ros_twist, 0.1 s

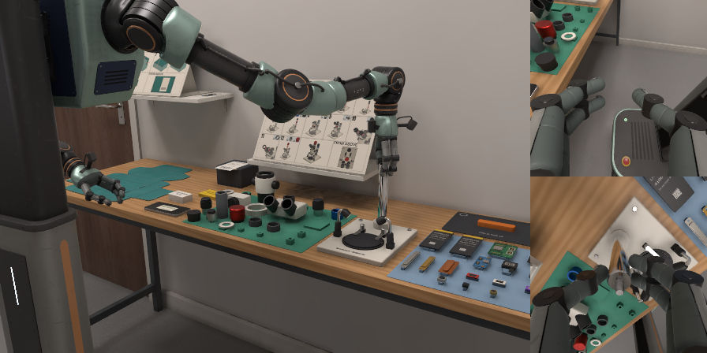R 532 -596 182, 0 0 -100, -81 -59 0, 22, tips 0 -20 144, 12 19 146, -12 20 146. L 217 91 101, 0 -88 -47, -100 0 0, 30, tips 0 24 145, 12 -23 146, -12 -23 146. Base. Camera -748 -954 532, 84 47 -27, 48 -87 -3

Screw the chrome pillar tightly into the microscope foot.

right_twist: {linear: {x: 0.000, y: 0.000, z: 0.000}, angular: {x: 0.00, y: 0.01, z: 1.96}}
right_gripper: {position: 0.022}
right_thumb: {thumb_x: 0.000, thumb_y: 0.000, thumb_z: 0.000}
right_index: {index_x: 0.000, index_y: 0.000, index_z: 0.000}
right_middle: {middle_x: 0.000, middle_y: 0.000, middle_z: 0.000}
left_twist: {linear: {x: 0.000, y: 0.000, z: 0.000}, angular: {x: 0.00, y: 0.00, z: 0.00}}
left_gripper: {position: 0.029}
left_thumb: {thumb_x: 0.000, thumb_y: 0.000, thumb_z: 0.000}
left_index: {index_x: 0.000, index_y: 0.000, index_z: 0.000}
left_middle: {middle_x: 0.000, middle_y: 0.000, middle_z: 0.000}
cmd_vel: {linear: {x: 0.000, y: 0.000}, angular: {z: 0.00}}
